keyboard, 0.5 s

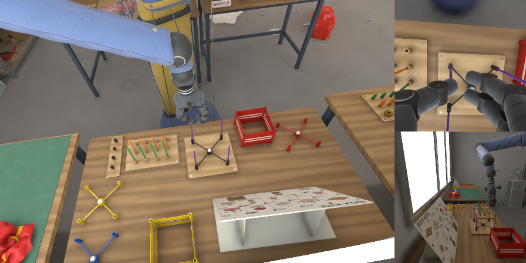R -59 680 568, 6 100 7, 99 -7 12, 10, tips 0 -15 175, 15 17 178, -15 17 178. Base. Camera 869, -5 80 60, 100 7 0

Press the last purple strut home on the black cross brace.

> d1 r5 z21 thumb 0 -11 1 index 0 7 0 middle 0 8 0
